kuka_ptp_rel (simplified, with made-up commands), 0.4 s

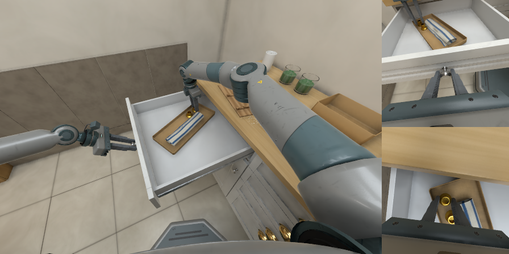R joints 88 2 -114 41 -83 76 -70, 798 -101 29, 5 -16 -99, -95 -32 0, 38. L joints 73 68 -98 114 103 -31 -42, 542 236 35, 23 -67 -71, -95 -32 -1, 34. Torso joints 647. Base. Head -6 49. Camera 135 -6 608, 65 -7 -75, -10 -99 0

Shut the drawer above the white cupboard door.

R: PTP_REL {A1 3.26, A2 0.93, A3 -0.39, A4 2.71, A5 1.72, A6 1.67, A7 0.83}
L: GRIP(24.0)
